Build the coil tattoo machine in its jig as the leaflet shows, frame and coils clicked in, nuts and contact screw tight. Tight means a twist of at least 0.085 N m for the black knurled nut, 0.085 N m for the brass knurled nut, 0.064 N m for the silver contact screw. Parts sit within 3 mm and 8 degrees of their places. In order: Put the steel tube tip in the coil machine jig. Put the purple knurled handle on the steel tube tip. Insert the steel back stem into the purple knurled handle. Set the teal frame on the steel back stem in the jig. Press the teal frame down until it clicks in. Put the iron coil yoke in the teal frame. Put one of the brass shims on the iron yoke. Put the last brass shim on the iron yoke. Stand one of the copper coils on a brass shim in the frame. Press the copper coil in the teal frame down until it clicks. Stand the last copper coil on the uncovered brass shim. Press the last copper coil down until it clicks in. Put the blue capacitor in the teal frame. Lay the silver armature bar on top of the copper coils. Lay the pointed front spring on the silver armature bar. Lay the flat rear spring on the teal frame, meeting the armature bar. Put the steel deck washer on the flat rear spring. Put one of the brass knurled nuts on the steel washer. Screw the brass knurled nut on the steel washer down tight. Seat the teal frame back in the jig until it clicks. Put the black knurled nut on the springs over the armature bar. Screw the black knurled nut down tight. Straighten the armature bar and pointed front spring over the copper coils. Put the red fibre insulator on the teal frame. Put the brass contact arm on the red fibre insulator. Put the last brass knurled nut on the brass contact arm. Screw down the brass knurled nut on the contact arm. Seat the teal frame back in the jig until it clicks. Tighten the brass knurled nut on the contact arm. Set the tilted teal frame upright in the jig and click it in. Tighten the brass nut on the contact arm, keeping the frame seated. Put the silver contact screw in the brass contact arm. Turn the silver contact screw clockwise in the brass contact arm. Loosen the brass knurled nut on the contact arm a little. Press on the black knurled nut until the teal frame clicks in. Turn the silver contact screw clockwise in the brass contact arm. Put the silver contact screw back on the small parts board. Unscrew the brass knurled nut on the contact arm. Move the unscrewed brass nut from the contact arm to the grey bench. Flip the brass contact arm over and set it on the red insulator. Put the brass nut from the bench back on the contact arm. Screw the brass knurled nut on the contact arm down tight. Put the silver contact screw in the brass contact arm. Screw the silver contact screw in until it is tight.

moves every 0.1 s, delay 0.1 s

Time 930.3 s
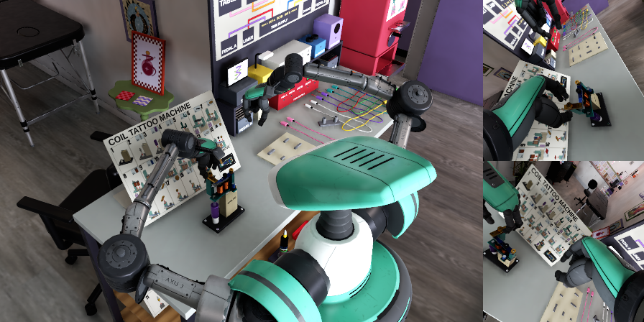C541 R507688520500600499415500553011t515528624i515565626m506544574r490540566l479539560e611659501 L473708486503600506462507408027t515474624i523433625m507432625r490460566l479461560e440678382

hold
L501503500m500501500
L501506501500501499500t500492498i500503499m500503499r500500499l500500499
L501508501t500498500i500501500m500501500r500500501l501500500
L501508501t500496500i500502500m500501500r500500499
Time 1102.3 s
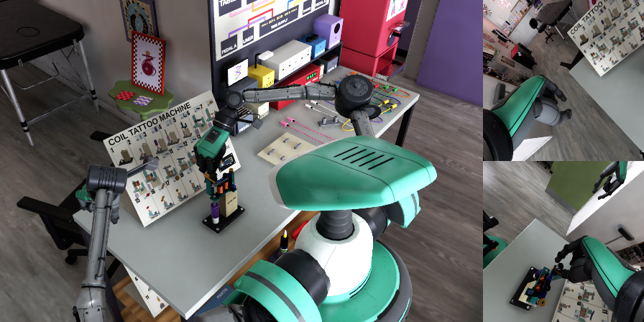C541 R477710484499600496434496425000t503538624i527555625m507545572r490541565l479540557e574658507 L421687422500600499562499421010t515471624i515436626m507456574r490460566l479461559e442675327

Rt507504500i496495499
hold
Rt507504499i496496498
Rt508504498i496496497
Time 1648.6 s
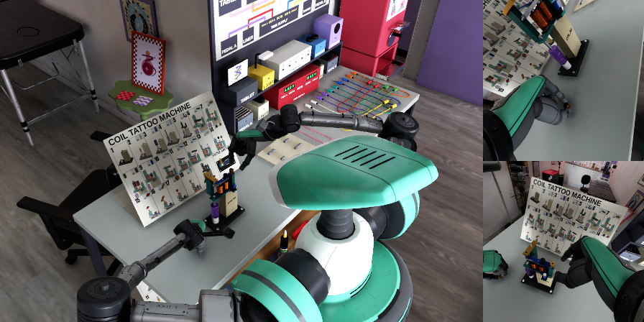C541 R494714500468590469425496566014t515526625i515567625m507543574r490540566l479539560e612688507 L467758455501600503507503400002t515467624i516443626m507457569r490460561l479460556e436678357

Lm500500497l500500498
hold
Lm500500497r500499498l500499498
L500499499
L499494500
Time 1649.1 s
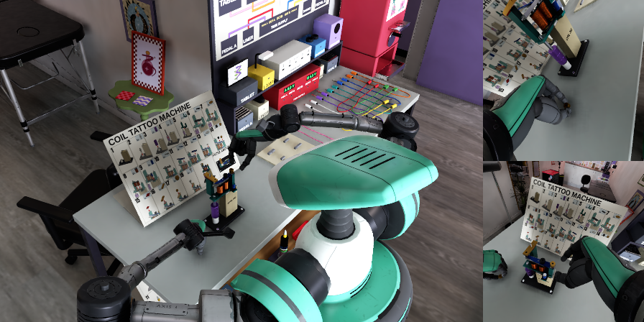C541 R494714500468590469425496566014t515526625i515567625m507543574r490540566l479539560e612688507 L467758455501600503507503400002t515466624i516443626m507456565r490459558l478460553e436678357

L500487500m500499498r500499499l500499499
L500482500
L500481500
L500487500r499499499e501491498
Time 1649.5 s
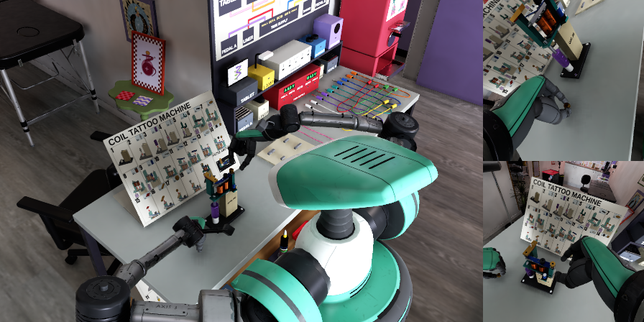C541 R494714500468590469425496566014t515526625i515567625m507543574r490540566l479539560e612688507 L467754455501600504507503400002t515467624i516443626m507456563r490458557l478459552e436676356

Re500498500 Le501494500
hold
hold
hold
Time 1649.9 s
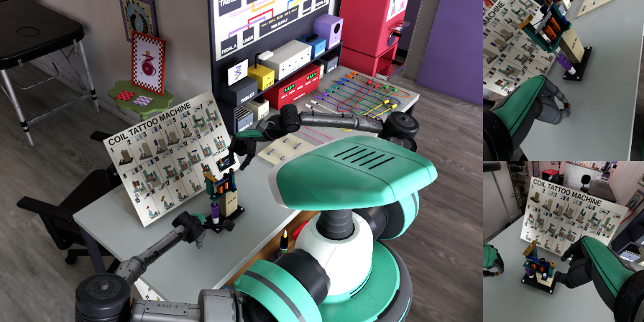C541 R494714500468590469425496566014t515526625i515567625m507543574r490540566l479539560e612688507 L466750455501600504507503400003t515467624i516443626m507455563r489457556l478458551e436674355

hold
L500489503500502500500
L501477506500504500500
L502465509500506500500
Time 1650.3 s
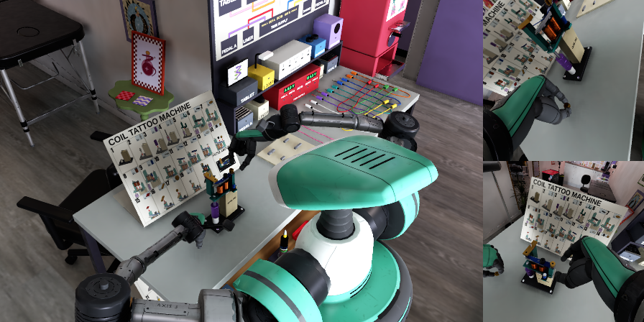C541 R494714500468590469425496566014t515526625i515567625m507543574r490540566l479539560e612688507 L466748456501600504506503400003t515467624i516443626m507455563r489457556l478458551e437672355

L503459511500507500500
L503453513500508500500e506478505
L503451514500509500500e506479505
L504451517500510500500
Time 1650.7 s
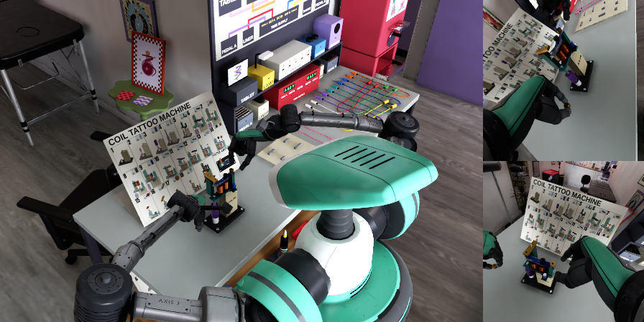C541 R494714500468590469425496566014t515526625i515567625m507543574r490540566l479539560e612688507 L467734459501600503497503400003t515467624i516443626m507455563r489457556l478458551e438666356

L505455520500512500500
L506462523500515500500
L506472524500517500500
L506479527500518500500
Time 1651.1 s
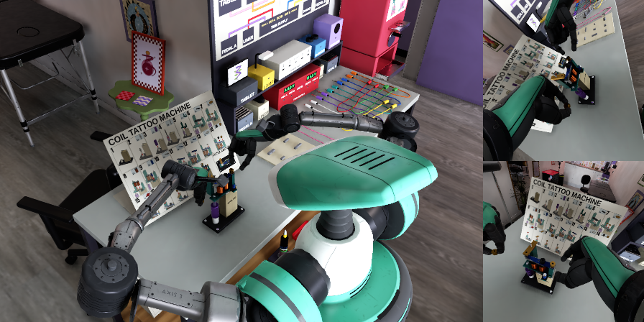C541 R494714500468590469425496566014t515526625i515567625m507543574r490540566l479539560e612688507 L469716467501600503481503402003t515467624i516443626m507455563r489457556l478458551e439661361

L506482528500518499500
L507484529500518499500
L507485527500517500500e508503534
L506488523500516500500
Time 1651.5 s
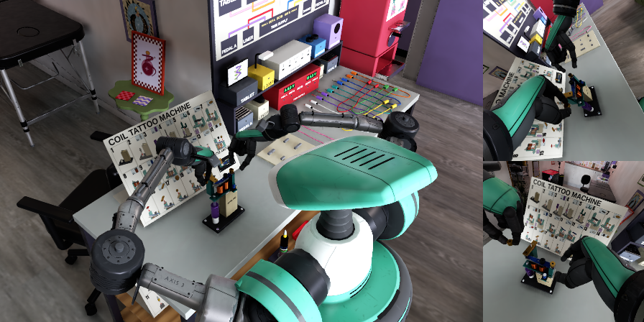C541 R494714500468590469425496566014t515526625i515567625m507543574r490540566l479539560e612688507 L472707480503600502454503411003t515467624i516443626m507455563r489457556l478458551e442665378

L504490519500514500500
L503501513500509500500
L502508508
L500509503
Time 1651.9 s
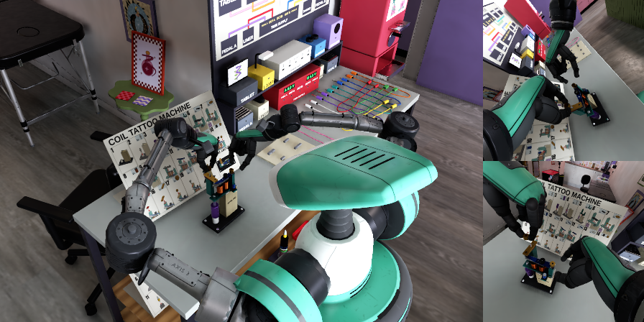C541 R494714500468590469425496566014t515526625i515567625m507543574r490540566l479539560e612688507 L473705487503600501441503420003t515467624i516443626m507455563r489457556l478458551e444666386

hold
Lt502487496l500500499
hold
hold
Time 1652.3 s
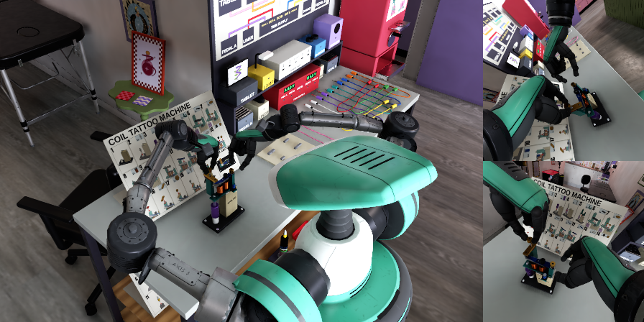C541 R494714500468590469425496566014t515526625i515567625m507543574r490540566l479539560e612688507 L473707487503600502440503420003t515467624i516443626m507455563r489457556l478458551e444667387

L500501500
L500503500499500499500
L501504500
L501504500
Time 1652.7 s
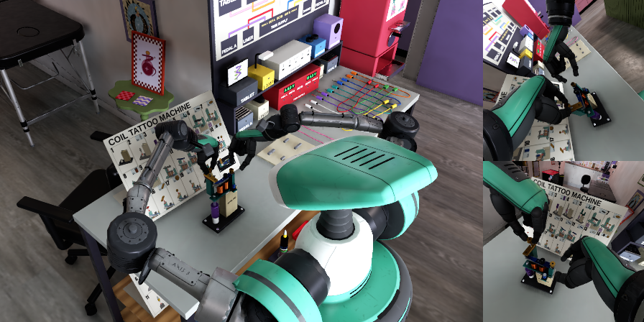C541 R494714500468590469425496566014t515526625i515567625m507543574r490540566l479539560e612688507 L473708487503600501440503420002t515467624i516443626m507455563r489457556l478458551e444668387

hold
hold
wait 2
L499500500
hold
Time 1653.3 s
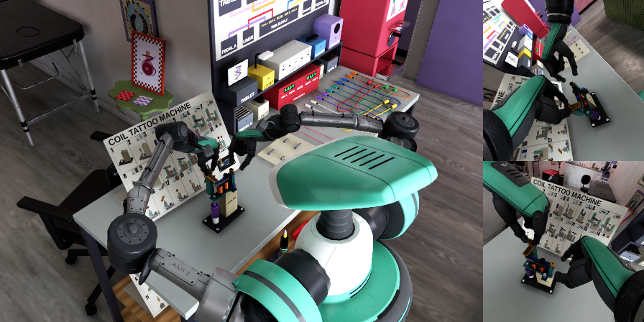C541 R494714500468590469425496566014t515526625i515567625m507543574r490540566l479539560e612688507 L474709487504600501440503420002t515467624i516443626m507455563r489457556l478458551e444668387

L499500499
hold
hold
hold
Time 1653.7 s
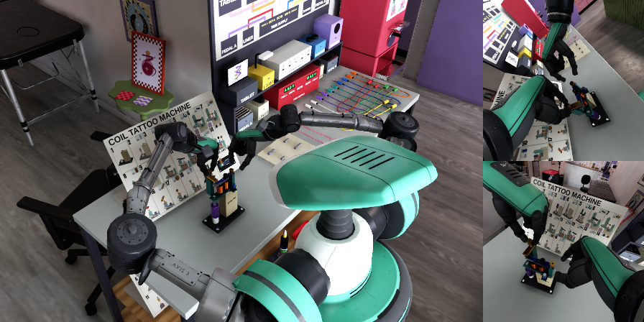C541 R494714500468590469425496566014t515526625i515567625m507543574r490540566l479539560e612688507 L473709487504600501440503420002t515467624i516443626m507455563r489457556l478458551e444668387

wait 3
L501500500
hold
L500501500
hold
L500501500
hold
L500501500
hold
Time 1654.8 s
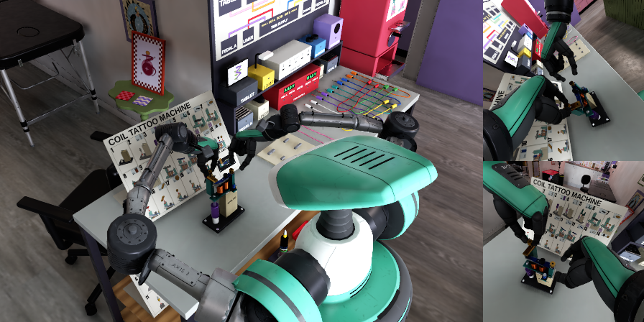C541 R494714500468590469425496566014t515526625i515567625m507543574r490540566l479539560e612688507 L473710487504600501440503420002t515467624i516443626m507455563r489457556l478458551e444669387

L500501500
hold
hold
L500500500
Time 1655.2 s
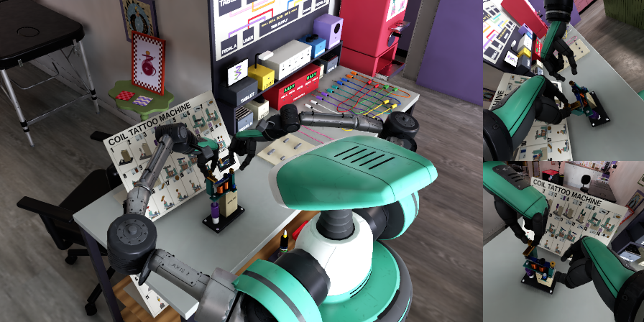C541 R494714500468590469425496566014t515526625i515567625m507543574r490540566l479539560e612688507 L473710487504600501440503420002t515467624i516443626m507455563r489457556l478458551e444669387

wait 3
L500500499
L500501499
hold
L500501500
hold
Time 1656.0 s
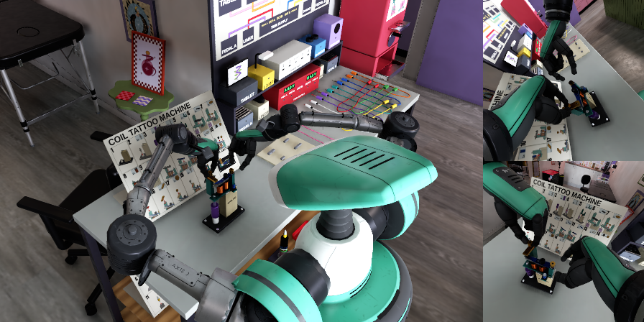C541 R494714500468590469425496566014t515526625i515567625m507543574r490540566l479539560e612688507 L473710487504600501440503420002t515466624i516443626m507455563r489457556l478458551e444669387

L500501500
L500499500
hold
hold
hold
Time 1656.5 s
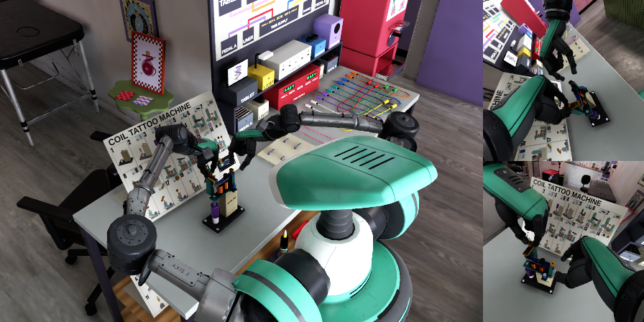C541 R494714500468590469425496566014t515526625i515567625m507543574r490540566l479539560e612688507 L473711487504600501440503420002t515467624i516443626m507455563r489457556l478458551e444669387

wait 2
R498506497
R495512494
R494515493500499500500
R494513494
R495511495
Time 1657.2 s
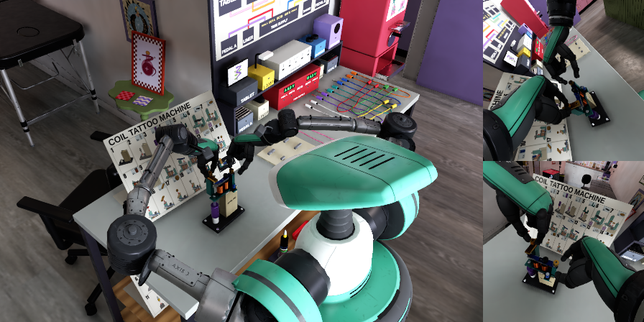C541 R492718498468590469425496566014t515526625i515567625m507543574r490540566l479539560e610689507 L473711487504600501440503420002t515467624i516443626m507455563r489457556l478458551e444669387

R496510496
hold
R500502499
hold
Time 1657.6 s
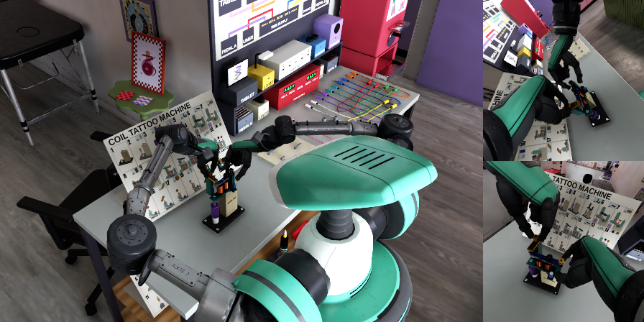C541 R490722497469590469424496565014t515526625i515567625m507543574r490540566l479539560e609690508 L473711487504600501440503420002t515467624i516443626m507455563r489457556l478458551e444669387

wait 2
Rt500506500i500495500
hold
Rt500506500i500494500
Rt500505500i501494500
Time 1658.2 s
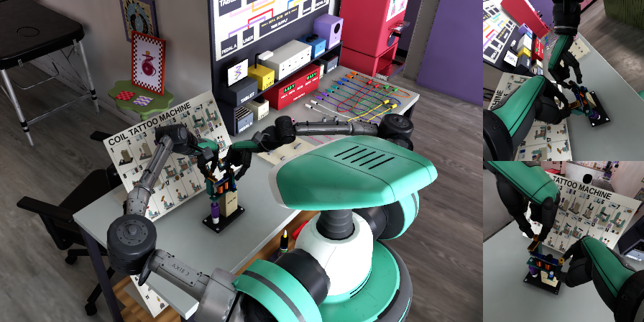C541 R491722497468590469425496566007t515531625i515563626m507543574r490540566l479539560e609690508 L473711487504600501440503420002t515467624i516443626m507455563r489457556l478458551e444669387

Rt500505500i500499500
Rt500505500
Rt500503498i501494498
Rt501507497i502489497m500500498r500500498l500500498
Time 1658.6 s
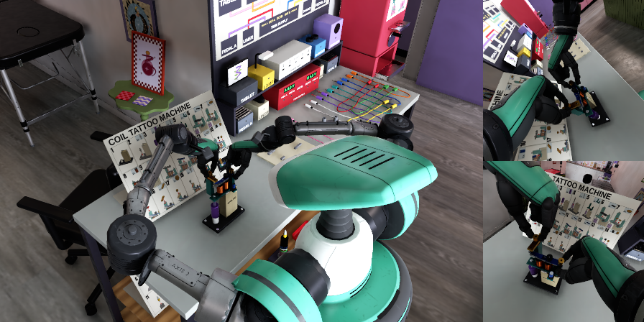C541 R491722497468590469425496566003t515535625i515563626m507543574r490540566l479539560e609690508 L473711487504600501440503420002t515467624i516443626m507455563r489457556l478458551e444669387

Rt501507497i502487497m500500497r500500497l501500497
Rt501508498i502489497m500500497
Rm500500497r500500497l501501497
Ri501490497m500500497r500500497
Rm500500497l500500498
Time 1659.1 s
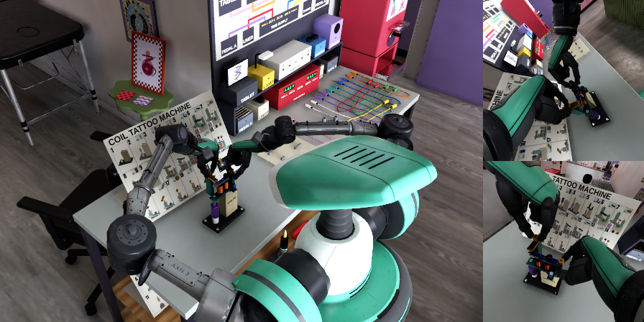C541 R490722497468590469425496566003t515534624i516561626m507543571r490540563l479539556e609690508 L473711487504600501440503420002t515467624i516443626m507455563r489457556l478458551e444669387

Rm500500497r500500497l500500498
hold
Rm500500497r500501497l500501498
R500500500
R499499500m500500497l500501498
Rm500501498r499501498
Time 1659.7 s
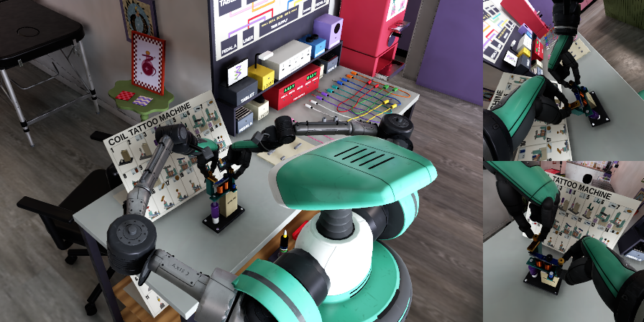C541 R490722497468590469425496566003t515534624i515561626m507544565r490541558l479541553e609690508 L473711487504600501440503420002t515467624i516443626m507455563r489457556l478458551e444669387

hold
R500500500
Rr500502499l500501500
hold
hold
Rt501514495i502486495
Rt502517494i503483494
Rt502518494
Ri503482494
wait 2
Lt501488496
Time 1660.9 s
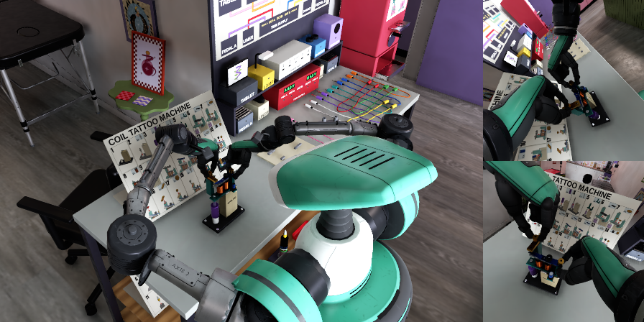C541 R490722497468590469425496566003t515534624i516559626m507544563r490543556l478542551e609690508 L473711487504600501440503420004t515468625i516442626m507455563r489457556l478458551e444669387

Lt500494499i501506498
Lt500499500i500501500
Lt500501500i500499500
Lt500501500i500498500
Lt500502500i500498500
Lt500503500i499497500
hold
Lt500501499i499496499m500502503r500502503l500501501
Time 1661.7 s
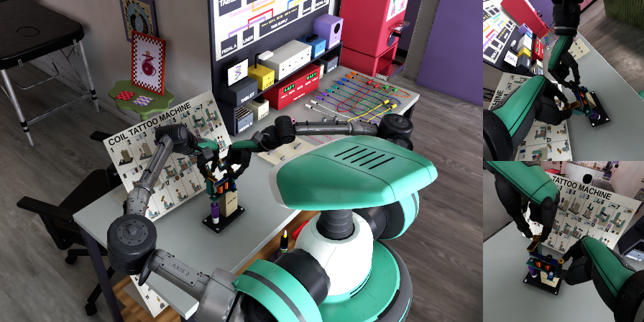C541 R490722497468590469425496566003t515534624i516559626m507544563r490543556l478542551e609690508 L473711487504600501440503420008t515470625i515440626m507455563r489457556l478458551e444669387

Lt500499499i500498499m500501507r500502506l501502505
Lt500498500m500500505r501502506l501501504
L500500499m500500503r500500503l501501506
L500501499501500501500m500500502r500500502
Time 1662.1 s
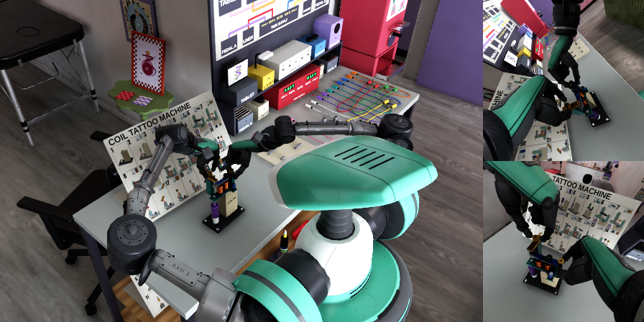C541 R490722497468590469425496566003t515534624i516559626m507544563r490543556l478542551e609690508 L473711487504600501440503420008t515470624i515437625m507456569r490460562l478460555e444669387

L500501498r500500502l501501504
L500500498501500501500m499500502r500501503l500500502
L501500498m499500502r500500502
L501500499501500500500m500500502r500500502
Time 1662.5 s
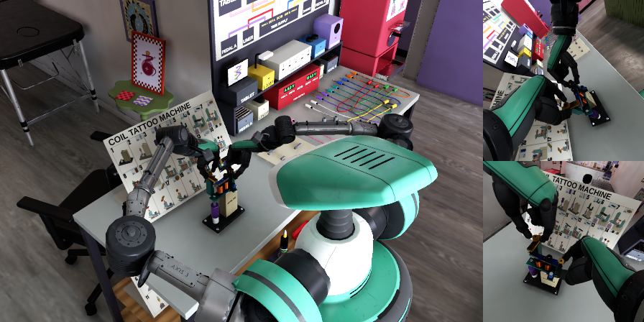C541 R490722497468590469425496566003t515534624i516559626m507544563r490543556l478542551e609690508 L473711487502600502440503420007t515469625i515437625m506457571r490460565l478461559e443669386

Lm500500502
Lm500500502l501500500
Lm500500502
Lt500496500i500502500m500499502
Lt500494500i500504500
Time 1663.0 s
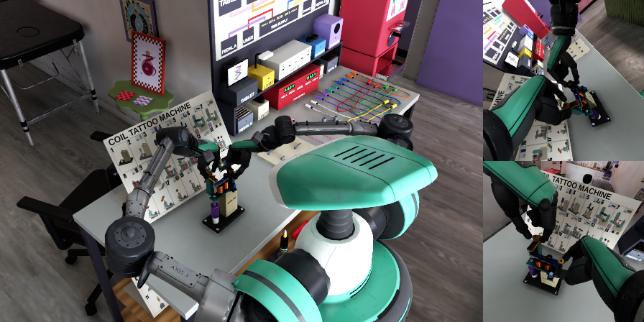C541 R490722497468590469425496566003t515534624i516559626m507544563r490543556l478542551e609690508 L474711487503600503441504420007t515469625i515437625m506457574r490460566l479461559e443669386

Lt500494500i500504500
Lt500499499i501504500
Lt500497499i500501500
Lt501492497i501505498m500500498r500500499l500500499
Lt501490498i501507498m500500497r500500497l500500497
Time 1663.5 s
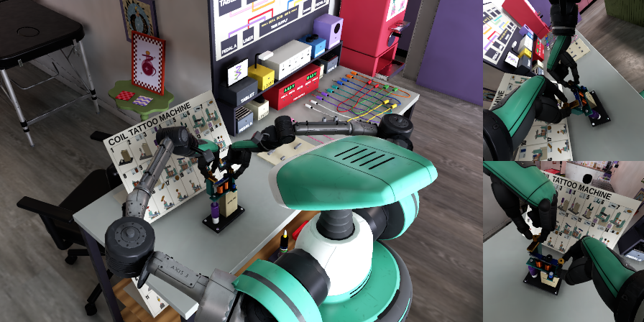C541 R490722497468590469425496566003t515534624i516559626m507544563r490543556l478542551e609690508 L474711487503600503440504420003t515466625i516440625m506456574r490460566l479461559e443669386

Lm500500497
Lm500500497r500500497
Lm500500497r500500497l501499498
Lm500500497l501499498
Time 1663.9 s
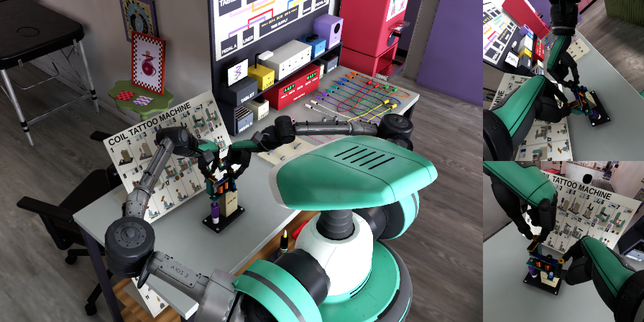C541 R490722497468590469425496566003t515534624i516559626m507544563r490543556l478542551e609690508 L473711487503600503440504420002t515465625i516441626m506456571r490460563l479461556e443669385

Lm500500497r500500497l500499498
hold
Lm500500497r500499498l500500498
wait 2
Lm500500498r500499499l500499499
hold
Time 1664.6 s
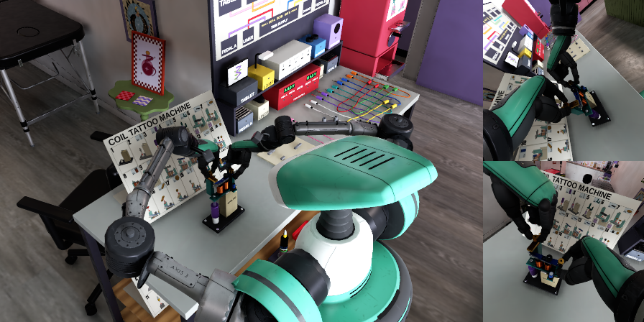C541 R490722497468590469425496566003t515534624i516559626m507544563r490543556l478542551e609690508 L473711487503600503440504420002t515465625i516441626m507456565r490459558l478459552e443669385

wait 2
Lt501497499i501503499m500500501r500500501l500500501
Lt500504500i500496500m500500503r500501502l500501502
Lt500505500i500495500r500501503
L500500500m500500503l501501502
Lt501502500i499498500m500500502r500500502
Lm500500502r500500502l500500502
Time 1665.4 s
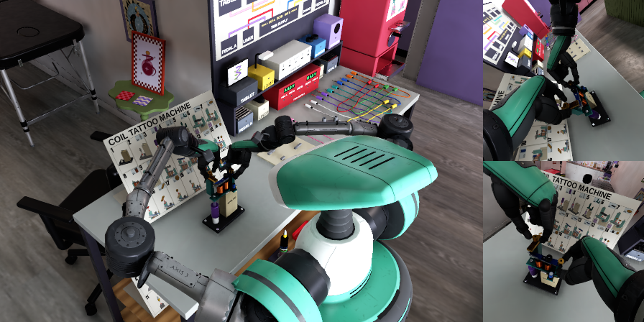C541 R490722497468590469425496566003t515534624i516560626m507544563r490543556l478542551e609690508 L474711487503600503440504420008t515469625i516436626m507456567r490459561l478460554e443669386

Lt501499500i499501500m500500502r500500502
Lt501495499i500505499
Lt500490499i501509499r500500501
Lt501488498i502512498m500500501r500500501l501500501
Lt498490498
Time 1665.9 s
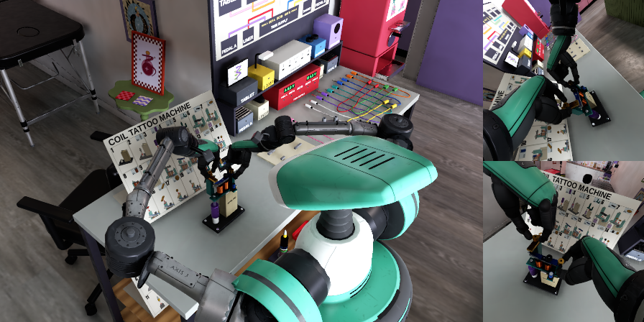C541 R490722497468590469425496566003t515534624i516559626m507544563r490543556l478542551e609690508 L474711487503600503440504420003t516466625i516440625m507456570r490459563l478460556e443669386

hold
Lt497491497i502509497
Lt497490497i503509497m500500501r500500501
Lt497489498i504509497
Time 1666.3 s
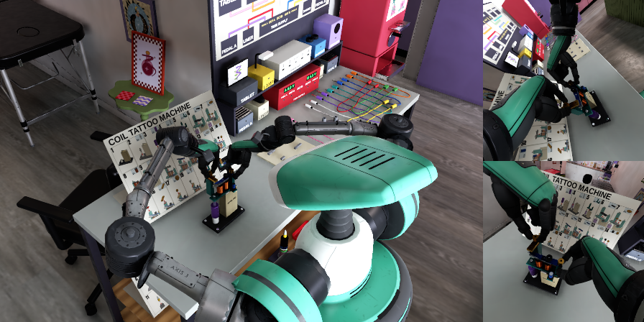C541 R490722497468590469425496566003t515534624i516560626m507544563r490543556l478542551e609690508 L474711487503600503440504420002t514465625i517441626m507456571r490459564l479460557e443669386

Li504510497
Lt499488498
Lt499488498i501510498
Lt500488498
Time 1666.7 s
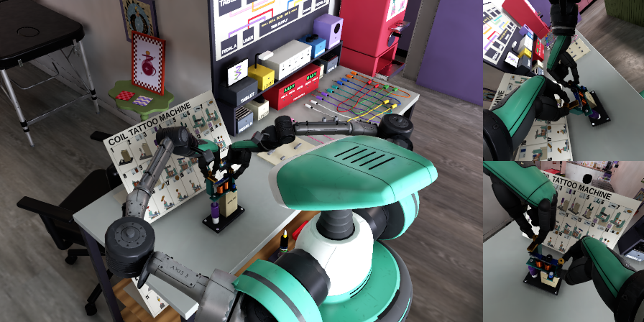C541 R490722497468590469425496566003t515534624i516560626m507544563r490543556l478542551e609690508 L474711487503600503441504420000t509464625i522444625m507456571r491460565l479460557e443669385

Lt496497499i502500500
Lt495500499i505498499
Li505497500
Lt500503500i501495500
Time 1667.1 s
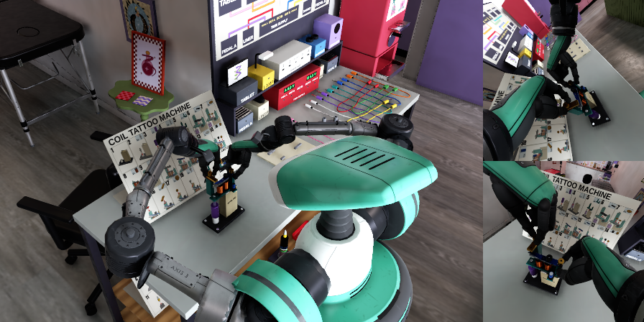C541 R490722497468590469425496566003t515534624i516560626m507544563r490543556l478542551e609690508 L474711487503600503441504420000t505463625i525444626m507456571r491460565l479460557e443669385

Lt506506500i495494500
Lt510507500i489494500
Lt511505500i489496500
Lt507499500i493501500
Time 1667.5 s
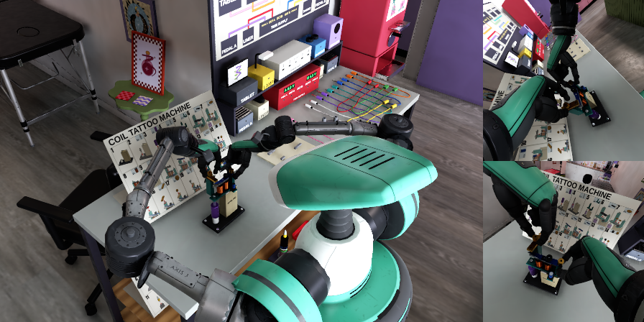C541 R490722497468590469425496566003t515534624i516560626m507544563r490543556l478542551e609690508 L474711487503600503440504420005t509467625i522438625m507456571r491460565l479460557e443669386

Lt504493499i498507499
Lt501489498i501511498
Lt499490498i502510498
hold
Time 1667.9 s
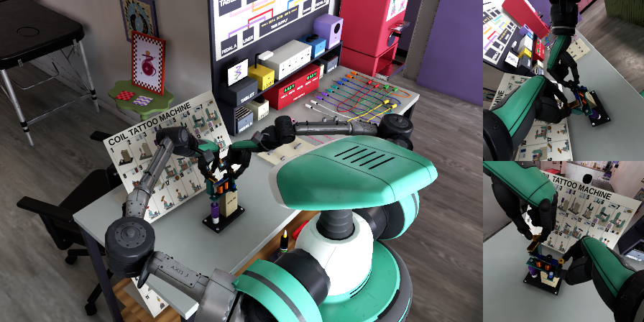C541 R490722497468590469425496566003t515534624i516560626m507544563r490543556l478542551e609690508 L473711487503600503440504420002t515465625i516441625m507456571r491460565l479460557e443669386

Lt498491498i502509498
Lt498490497i503509497
Lt497489498i503509497
Li503510497
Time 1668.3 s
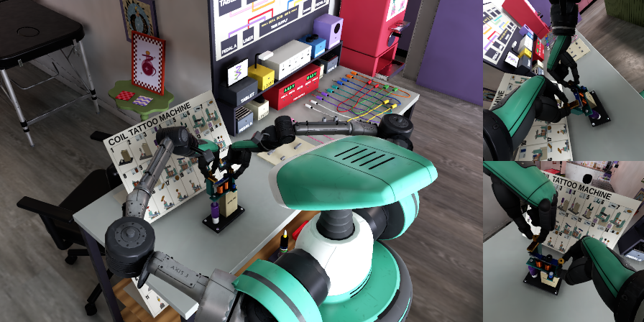C541 R490722497468590469425496566003t515534624i516560626m507544563r490543556l478542551e609690508 L474711487503600503441504420001t513465625i518442626m507456571r491460565l479460557e443669386

Lt499488498i503510497
Lt499488498
Lt500488498
Lt497496499i502501500
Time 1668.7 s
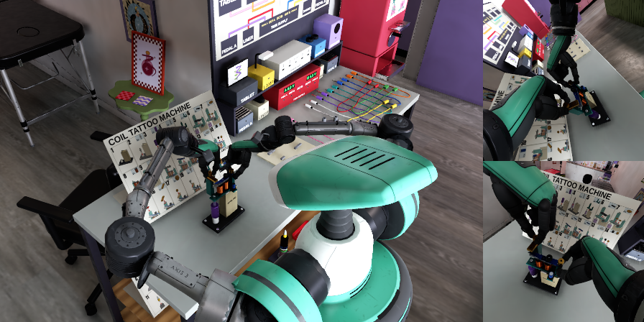C541 R490722497468590469425496566003t515534624i516560626m507544563r490543556l478542551e609690508 L474711487503600503441504420000t508463626i523445625m507456571r491460565l479460557e443669385

Lt496499499i504499500
Lt495500499i505498500
Lt497502500i502497500
Lt503505500i497494500
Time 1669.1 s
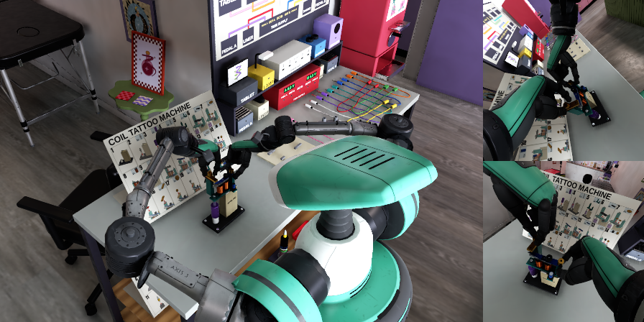C541 R490722497468590469425496566003t515534624i516560626m507544563r490543556l478542551e609690508 L474711487503600503440504420000t503463625i528443625m507456571r491460565l479460557e443669386

Lt509506500i491494500
Lt512505500i489495500
Lt509502500i492499500
Lt505496499i497504499
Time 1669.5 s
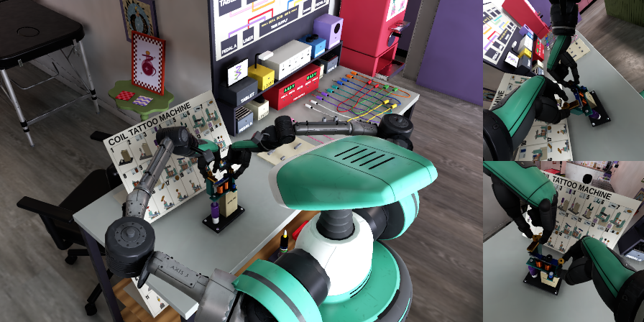C541 R490722497468590469425496566003t515534624i516560626m507544563r490543556l478542551e609690508 L474711487503600503440504420007t513468625i517437626m507456571r491460565l479460557e443669386

Lt502491498i500510498
Lt501489498i501511498
Lt498490498i501509498
Li502509498
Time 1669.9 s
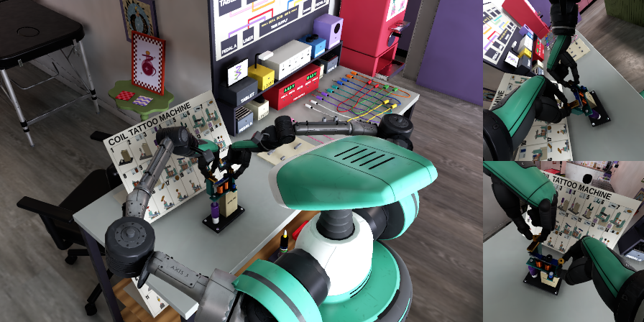C541 R490722497468590469425496566003t515534624i516560626m507544563r490543556l478542551e609690508 L474711487503600503440504420002t515465625i516441625m507456571r491460565l479460557e443669386

Li503509498
Lt498490497
Lt498489498i504509497
Lt498488498i503510497
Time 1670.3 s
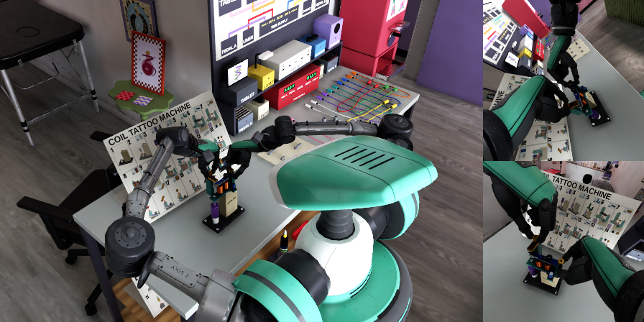C541 R490722497468590469425496566003t515534624i516560626m507544563r490543556l478542551e609690508 L474711487503600503441504420001t513465625i518442626m507456571r491460565l479460557e443669386

Li503510497
Lt500488498i501510497
Lt501488498
Lt496498499i502500500
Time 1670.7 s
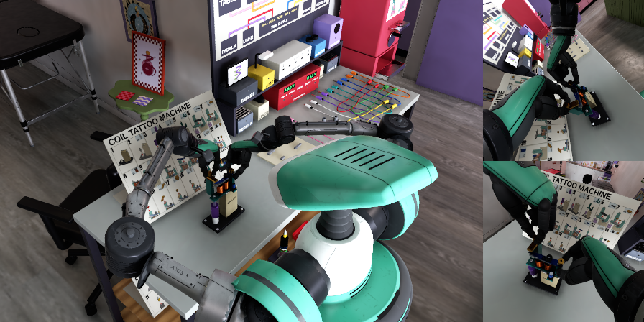C541 R490722497468590469425496566003t515534624i516560626m507544563r490543556l478542551e609690508 L474711487503600503441504420000t508463626i523445625m507456571r491460565l479460557e443669385

Lt495500499i505497500
Lt496501499i504496500
Lt501504500i500495500
Lt507506500i493494500
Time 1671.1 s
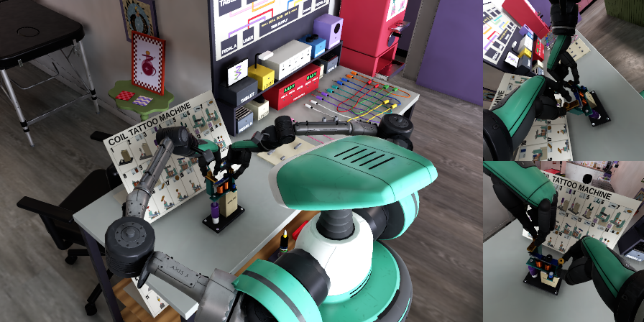C541 R490722497468590469425496566003t515534624i516560626m507544563r490543556l478542551e609690508 L474711487503600503441504420000t503463625i528442625m507456571r491460565l479460557e443669386

Lt511506500i489494500
Lt510503500i490497500
Lt507498500i495502500
Lt503493499i499508499
